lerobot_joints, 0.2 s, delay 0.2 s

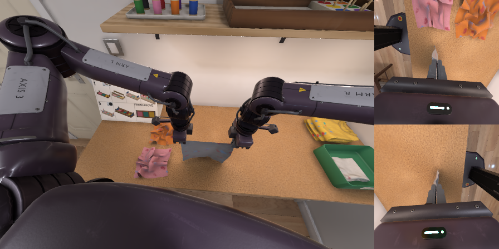R joints 110 33 -114 115 -71 9 70, 421 -114 236, 1 0 -100, -98 -17 -1, 2. L joints 110 34 -114 123 -71 7 97, 381 111 236, 1 0 -100, 98 18 1, 2. Torso joints 807. Base. Camera 126 19 728, 57 15 -81, 26 -97 0
{"right_j1.pos": 109.7, "right_j2.pos": 32.9, "right_j3.pos": -114.4, "right_j4.pos": 114.7, "right_j5.pos": -70.6, "right_j6.pos": 8.6, "right_j7.pos": 69.9, "right_grip.pos": 2, "left_j1.pos": 110.4, "left_j2.pos": 33.8, "left_j3.pos": -113.8, "left_j4.pos": 122.6, "left_j5.pos": -71.0, "left_j6.pos": 7.2, "left_j7.pos": 96.9, "left_grip.pos": 2, "t1.pos": 807.0, "forward.pos": 0.0, "left.pos": 0.0, "turn_left.pos": 0.0}

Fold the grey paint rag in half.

{"right_j1.pos": 114.4, "right_j2.pos": 36.1, "right_j3.pos": -114.7, "right_j4.pos": 124.2, "right_j5.pos": -70.9, "right_j6.pos": 10.4, "right_j7.pos": 75.6, "right_grip.pos": 0, "left_j1.pos": 114.3, "left_j2.pos": 33.3, "left_j3.pos": -112.6, "left_j4.pos": 130.7, "left_j5.pos": -70.6, "left_j6.pos": 9.5, "left_j7.pos": 105.3, "left_grip.pos": 0, "t1.pos": 807.3, "forward.pos": 0.0, "left.pos": 0.0, "turn_left.pos": 0.0}
